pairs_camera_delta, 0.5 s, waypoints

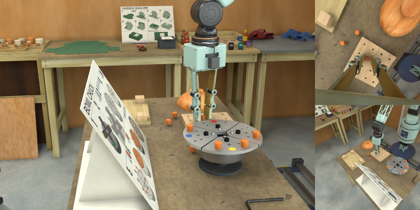R 156 25 1291, 1 94 34, 88 -17 45, 32. Base. Camera 507, -1 -94 -34

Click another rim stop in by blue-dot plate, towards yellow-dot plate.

position x=+0 y=+0 z=+0 rotation rx=-0.5 ry=+0.1 rz=-0.2 grip=-32 | base forward=+0 left=+0 turn_left=+0.0
